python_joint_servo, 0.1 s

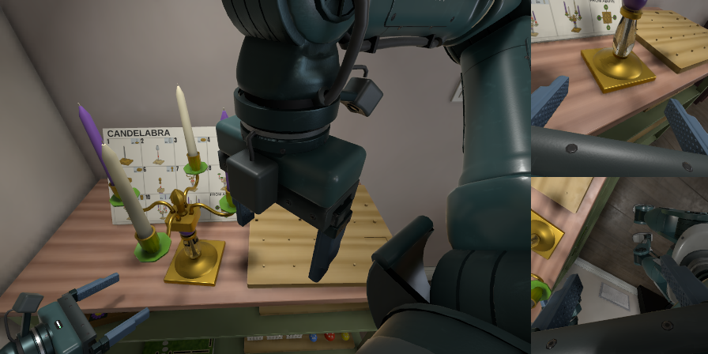R joints 132 50 -86 138 -45 93 169, 220 -153 367, 0 0 -100, -98 -21 0, 89. L joints 15 32 -32 99 93 -47 116, 455 46 82, 28 -90 -33, -96 -29 0, 110. Torso joints 485. Base. Head -35 37. Camera 100 -50 567, 65 -46 -61, -58 -81 0
right.servo_j([2.309, 0.865, -1.507, 2.411, -0.786, 1.619, 2.944])
right.gripper.move(0.089)
left.servo_j([0.262, 0.554, -0.562, 1.724, 1.624, -0.814, 2.020])
left.gripper.move(0.110)
torso.move(0.485)
base.move(0.000, 0.000, 0.000)
head.move(-0.619, 0.651)

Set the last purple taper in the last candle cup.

right.servo_j([2.310, 0.860, -1.502, 2.414, -0.774, 1.610, 2.954])
right.gripper.move(0.110)
left.servo_j([0.263, 0.552, -0.562, 1.722, 1.623, -0.814, 2.019])
